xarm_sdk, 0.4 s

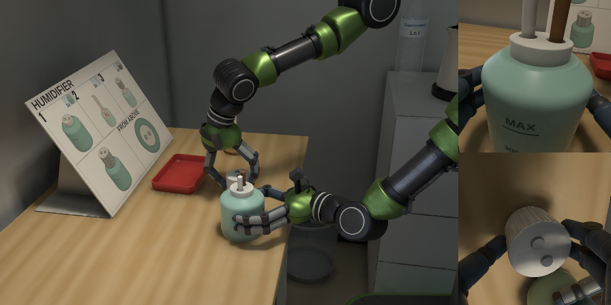R 525 -7 47, -29 4 -96, -95 12 29, 49, tips 0 -33 145, 12 32 146, -12 33 146. L 509 123 55, 99 -4 -11, -4 -100 0, 82, tips 0 51 145, 12 -48 146, -12 -49 146. Base. Camera 475 941 589, 6 -89 -44, -100 -5 -4
right.set_servo_cartesian([525.2, -7.4, 46.6, 162.9, -0.1, -97.3])
right.set_gripper_position(331)
right.move_thumb(0.0, -33.4, 144.9)
right.move_index(11.5, 32.5, 146.3)
right.move_middle(-11.5, 33.0, 146.3)
left.set_servo_cartesian([508.5, 123.2, 54.6, 179.4, -83.9, -1.5])
left.set_gripper_position(553)
left.move_thumb(0.0, 50.7, 144.9)
left.move_index(11.5, -48.5, 146.3)
left.move_middle(-11.5, -48.6, 146.4)
base.move(0.0, 0.0, 0.0)

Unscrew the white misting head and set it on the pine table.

right.set_servo_cartesian([530.2, -7.4, 32.8, 163.4, 0.1, -97.6])
right.set_gripper_position(233)
right.move_thumb(0.0, -29.4, 145.0)
right.move_index(11.5, 29.5, 146.3)
right.move_middle(-11.5, 30.1, 146.3)
left.set_servo_cartesian([508.2, 123.1, 54.7, 179.8, -83.9, -1.9])
left.set_gripper_position(454)
left.move_thumb(0.0, 24.2, 142.1)
left.move_index(11.5, -26.5, 144.4)
left.move_middle(-11.5, -26.6, 144.4)
base.move(0.1, -0.2, 0.0)
